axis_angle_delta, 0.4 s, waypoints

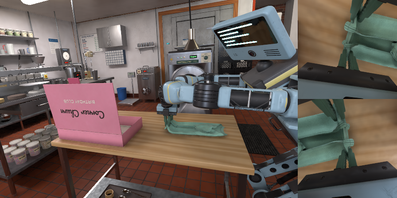R 641 -42 51, 3 15 -99, 100 5 4, 8. L 636 59 52, 5 -14 -99, -100 -6 -4, 7. Base. Camera 406 950 436, 34 -91 -24, -94 -34 -7

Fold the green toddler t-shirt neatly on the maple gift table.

right position: -1.5 -0.1 2.9; rotation: 0.03 -1.00 -0.02 2.2; gripper: 0.7
left position: -1.5 -0.1 2.9; rotation: 0.02 -1.00 0.01 2.2; gripper: 0.8
base: 0.0 0.0 0.0
